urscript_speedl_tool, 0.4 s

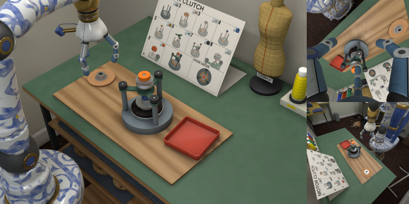R -220 810 1135, -1 100 0, 39 0 92, 93, tips 0 -59 147, 45 26 147, -45 26 147. Base. Camera 1872, -4 66 75, 100 5 0

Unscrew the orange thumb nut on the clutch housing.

speedl(in_tool([-0.058, 0.031, 0.012, 0.00, -0.01, 1.58]), a=5)
rq_move(144)
set_thumb([0.000, 0.025, 0.000])
set_index([-0.032, -0.017, 0.000])
set_middle([0.033, -0.017, 0.000])
set_base([0.000, 0.000, 0.000])
